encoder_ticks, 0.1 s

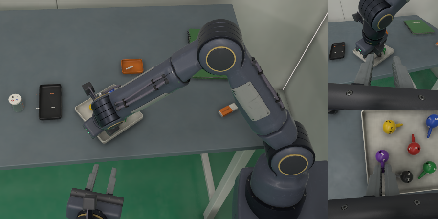R joints 10 36 -3 93 -54 49 -102, 514 -403 34, 9 -37 -92, -83 -54 14, 4. L joints -8 59 23 69 42 60 70, 514 -177 207, -24 -93 -28, -96 27 -8, 30. Torso joints 502. Camera 506 208 1091, -14 -52 -84, -99 13 9
2164,2460,2009,3103,1436,2601,892,4,1958,2715,2304,2831,2529,2726,2844,30,502

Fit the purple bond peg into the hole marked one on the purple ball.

2161,2430,2016,3097,1465,2628,900,0,1957,2719,2310,2831,2526,2719,2822,30,502
